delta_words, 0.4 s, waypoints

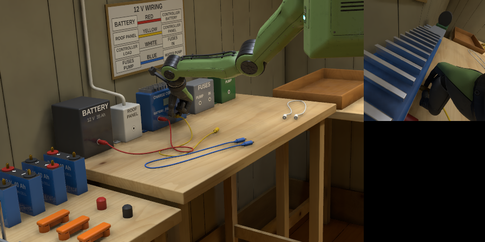R -54 503 1846, -27 96 0, 55 16 82, 0, tips 16 36 105, 18 57 108, 7 46 62, -10 43 55. Base. Camera 530, -2 27 96, 100 6 0

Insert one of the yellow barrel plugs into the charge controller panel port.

R left 5 up 3 away 1 tipnear 3 cw 1 tipright 2 close 1t505523484i506476480m500500499r500501499 B500500500
